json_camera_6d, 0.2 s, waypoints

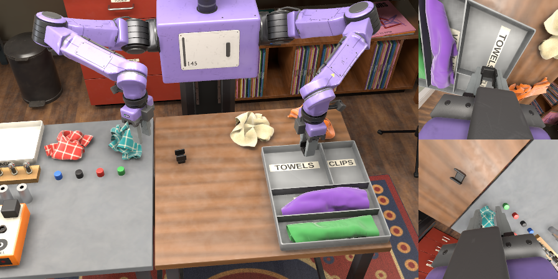R -202 -13 1468, 3 75 66, -51 58 -64, 33. L 290 23 1450, 2 69 72, -23 -70 68, 32. Base. Camera 1177, -2 -69 -72
{"right": {"position": [-0.202, -0.013, 1.468], "rotation": [0.860, 0.313, -0.403, -0.509, 0.579, -0.636], "gripper": 0.033}, "left": {"position": [0.290, 0.023, 1.450], "rotation": [-0.974, 0.175, -0.145, -0.226, -0.700, 0.677], "gripper": 0.032}, "base": [0.000, 0.000, 0.000]}

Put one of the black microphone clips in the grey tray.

{"right": {"position": [-0.202, -0.013, 1.469], "rotation": [0.860, 0.313, -0.403, -0.509, 0.579, -0.636], "gripper": 0.033}, "left": {"position": [0.355, 0.036, 1.444], "rotation": [-0.986, 0.137, -0.097, -0.166, -0.709, 0.686], "gripper": 0.030}, "base": [0.000, 0.000, 0.000]}
